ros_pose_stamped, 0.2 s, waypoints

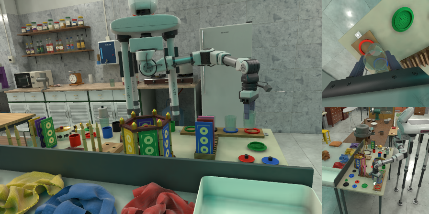R 599 477 108, 1 1 -100, 77 -64 0, 57. Base. Camera 1581 83 416, -97 -2 -24, 0 100 -8
pose: {position: {x: 0.5986, y: 0.4771, z: 0.1079}, orientation: {x: -0.906, y: -0.423, z: -0.004, w: 0.001}}
gripper: {position: 0.0572}
base: {forward: 0.0000, left: 0.0000, turn_left: 0.000}

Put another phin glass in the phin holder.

pose: {position: {x: 0.5792, y: 0.4968, z: 0.1079}, orientation: {x: -0.906, y: -0.424, z: -0.003, w: 0.002}}
gripper: {position: 0.0545}
base: {forward: -0.0001, left: 0.0000, turn_left: 0.000}
